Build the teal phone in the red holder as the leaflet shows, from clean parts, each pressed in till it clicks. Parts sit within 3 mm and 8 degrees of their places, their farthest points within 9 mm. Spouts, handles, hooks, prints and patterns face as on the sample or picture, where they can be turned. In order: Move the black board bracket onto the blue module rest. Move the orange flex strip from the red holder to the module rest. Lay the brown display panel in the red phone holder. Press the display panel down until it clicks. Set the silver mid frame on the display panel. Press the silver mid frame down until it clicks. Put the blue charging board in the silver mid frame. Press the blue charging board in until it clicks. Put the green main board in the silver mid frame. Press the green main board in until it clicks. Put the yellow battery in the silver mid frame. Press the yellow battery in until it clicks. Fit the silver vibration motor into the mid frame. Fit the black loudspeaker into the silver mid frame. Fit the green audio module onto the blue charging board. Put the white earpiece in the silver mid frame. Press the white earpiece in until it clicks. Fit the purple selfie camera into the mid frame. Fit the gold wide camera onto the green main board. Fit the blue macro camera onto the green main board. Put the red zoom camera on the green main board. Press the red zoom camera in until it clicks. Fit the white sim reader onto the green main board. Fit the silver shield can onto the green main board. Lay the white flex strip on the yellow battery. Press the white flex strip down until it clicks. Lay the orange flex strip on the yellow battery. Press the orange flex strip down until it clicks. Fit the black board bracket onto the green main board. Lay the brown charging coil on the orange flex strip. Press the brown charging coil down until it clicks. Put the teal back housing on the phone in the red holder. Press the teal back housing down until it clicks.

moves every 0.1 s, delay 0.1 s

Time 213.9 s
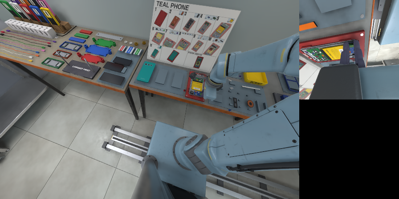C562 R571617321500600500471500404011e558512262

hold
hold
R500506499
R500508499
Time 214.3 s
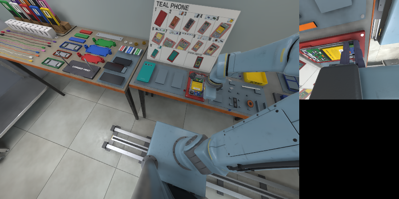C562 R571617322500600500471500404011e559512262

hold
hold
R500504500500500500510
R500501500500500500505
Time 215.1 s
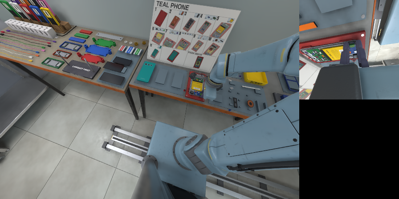C562 R571617322500600500471500404016e559512262

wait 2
R500494500
R502487501500499500503
R510485506500493500500
R520487511500486500500
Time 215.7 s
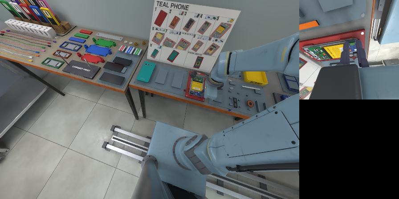C562 R571615322500600500472500404016e557512261

R532492517500477500500
R540496522500470500500e536506516
R546499525499466500500e545509519
R549501526500464500500e547512519
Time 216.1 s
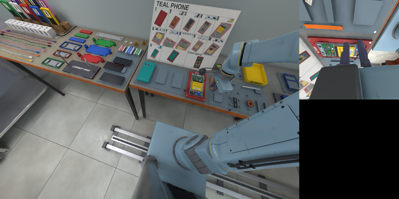C562 R584611329500600500504500400019e566513265

R548502528500463500500e547515519
R547503527500464499500e545518517
R545504525501466499500
R539505521501471500500
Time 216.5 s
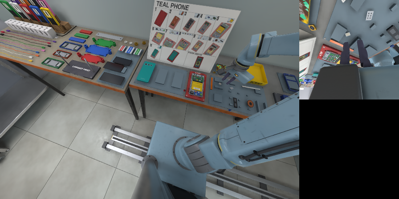C562 R605611341500600499556499417019e586520273

R527506516500479500500
R517508511500486500500
R508505505500493499500
hold
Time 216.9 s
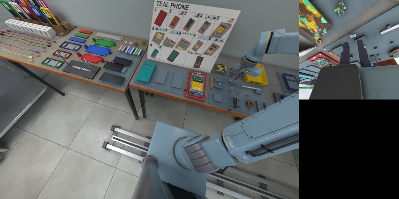C562 R618613348499600499581500441019e599527278

hold
hold
hold
hold
hold
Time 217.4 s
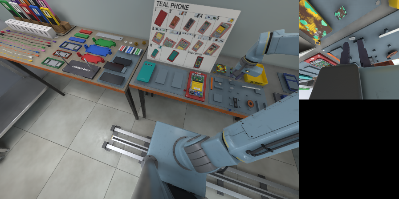C562 R619614349500600499582499442019e599527278

R500506500
R500512500501500501500
R500512501
R500509500500501500500
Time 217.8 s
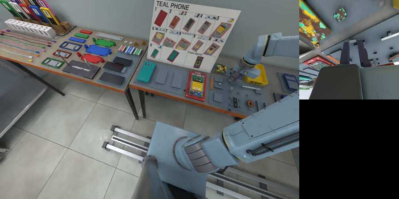C562 R619617349499600500581501442019e600528279

hold
R500502500
hold
hold
hold
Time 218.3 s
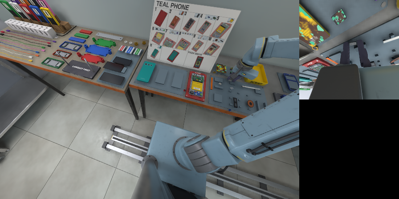C562 R619619349500600500581500441019e601529280

R500501500
R500503500
R500504500
hold
hold
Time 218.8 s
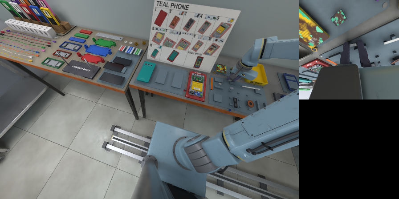C562 R619620349500600500581500441019e601529280

hold
hold
R500499500
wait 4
R500501500
hold
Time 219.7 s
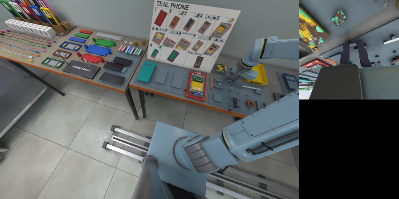C562 R619620349500600500581500441019e601529280

hold
hold
R500500500500500500481
hold
hold
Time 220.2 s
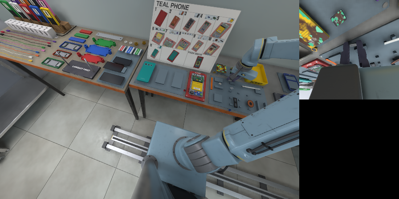C562 R619620349500600500581500441015e601529280

hold
hold
hold
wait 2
R500493500
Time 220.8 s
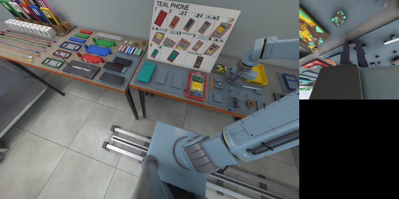C562 R619620349500600500581500441014e601529280

R498486500
R490481502500498500500
R479480504500496500500
R467485506500494500500
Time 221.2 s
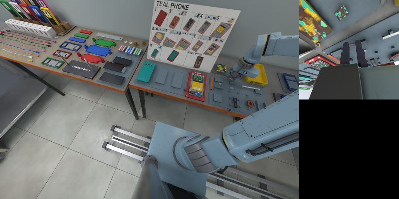C562 R617615349500600500582500442014e598527279

R457491508500492500500e485492501
R450497509500491500500e486494504
R448500509500491500500
R448501510500490501500
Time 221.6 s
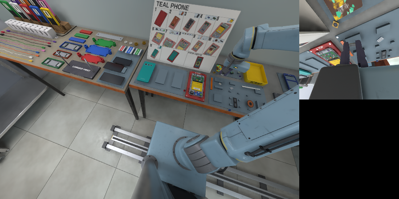C562 R599611352500600500588500452014e591524279

R448502509500490501500
R452503508500491500500
R458504507500492500500
R471506506500495500500
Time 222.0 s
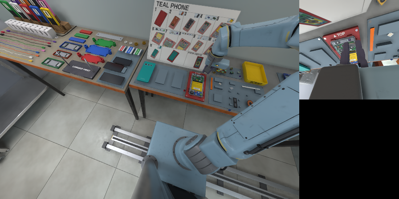C562 R577612356500600500594500465014e585523284

R481507504500497500500
R491505502e503503505
hold
hold
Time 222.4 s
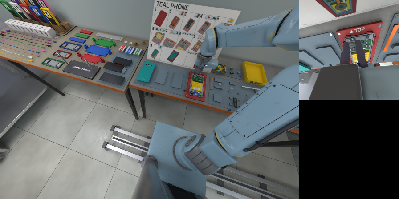C562 R567614357500600500596500470014e583524288

hold
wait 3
R500504500
R501507500
R501507500
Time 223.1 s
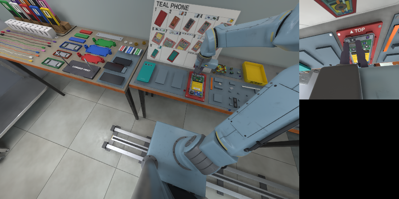C562 R567615358500600500595500470014e584524288

R500505499
R500503499
hold
hold
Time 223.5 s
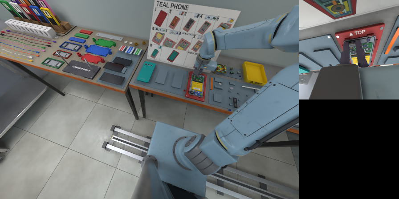C562 R568617357500600500595500470014e584525289

hold
R500501501
R500502501
R500504500
R500505499
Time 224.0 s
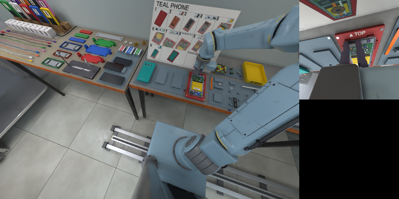C562 R568618357500600500595500470014e584525289

hold
hold
R500506499
R500508499
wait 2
R500510499499500501500
R500512499
hold
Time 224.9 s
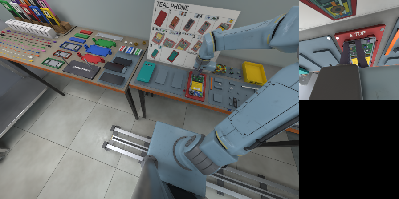C562 R568618358500600500596500470014e584525290

hold
R500514498
R501516498
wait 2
R500508499499500501510
R499502500499500501505
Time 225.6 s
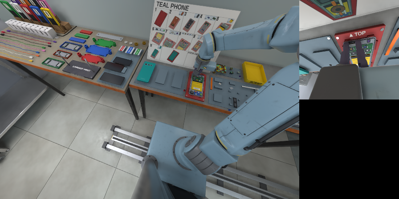C562 R568618358500600501596500470015e584525290

R499501500
R499500500
hold
hold
hold
